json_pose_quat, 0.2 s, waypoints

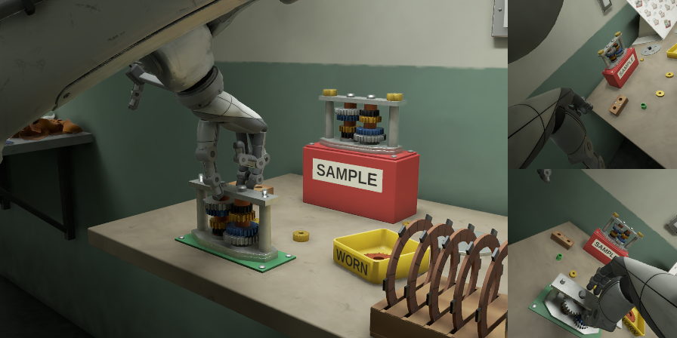R 512 176 97, 0 0 -100, 94 35 0, 37, tips 14 25 134, 26 78 136, 7 77 135, -11 44 66. L 500 480 189, 0 0 -100, -100 0 0, 104, tips 9 10 133, 25 -112 135, 6 -113 135, -11 -113 131. Camera 236 -559 303, 38 90 -23, 92 -39 -1
{"right": {"position": [0.512, 0.176, 0.097], "rotation": [0.001, -0.570, -0.822, 0.001], "gripper": 0.037, "thumb": [0.014, 0.025, 0.134], "index": [0.026, 0.078, 0.136], "middle": [0.007, 0.077, 0.135], "ring": [-0.011, 0.044, 0.066]}, "left": {"position": [0.500, 0.480, 0.189], "rotation": [0.002, 0.707, -0.707, 0.000], "gripper": 0.104, "thumb": [0.009, 0.010, 0.133], "index": [0.025, -0.112, 0.135], "middle": [0.006, -0.113, 0.135], "ring": [-0.011, -0.113, 0.131]}}

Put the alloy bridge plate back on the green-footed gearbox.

{"right": {"position": [0.512, 0.176, 0.109], "thumb": [0.014, 0.024, 0.134], "ring": [-0.011, 0.043, 0.071]}, "left": {"position": [0.501, 0.480, 0.189], "rotation": [0.001, 0.707, -0.707, 0.000]}}
